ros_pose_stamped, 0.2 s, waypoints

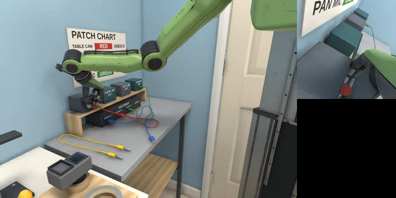R 423 -550 928, 9 -7 -99, -82 -57 -3, 24, tips 13 28 124, 23 66 125, 7 68 124, -10 43 56. Base. Camera 532 217 1174, -43 -85 -29, -89 45 -1
pose: {position: {x: 0.4226, y: -0.5503, z: 0.9285}, orientation: {x: 0.884, y: -0.464, z: 0.055, w: 0.013}}
gripper: {position: 0.0237}
thumb: {thumb_x: 0.0129, thumb_y: 0.0279, thumb_z: 0.1243}
index: {index_x: 0.0229, index_y: 0.0657, index_z: 0.1253}
middle: {middle_x: 0.0070, middle_y: 0.0675, middle_z: 0.1243}
ring: {ring_x: -0.0097, ring_y: 0.0431, ring_z: 0.0556}
base: {forward: 0.0000, left: 0.0000, turn_left: 0.000}

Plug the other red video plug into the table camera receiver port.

pose: {position: {x: 0.4222, y: -0.5493, z: 0.9282}, orientation: {x: 0.884, y: -0.464, z: 0.055, w: 0.014}}
gripper: {position: 0.0253}
thumb: {thumb_x: 0.0128, thumb_y: 0.0268, thumb_z: 0.1243}
index: {index_x: 0.0232, index_y: 0.0662, index_z: 0.1253}
middle: {middle_x: 0.0070, middle_y: 0.0665, middle_z: 0.1243}
ring: {ring_x: -0.0097, ring_y: 0.0426, ring_z: 0.0558}
base: {forward: -0.0001, left: 0.0000, turn_left: 0.000}
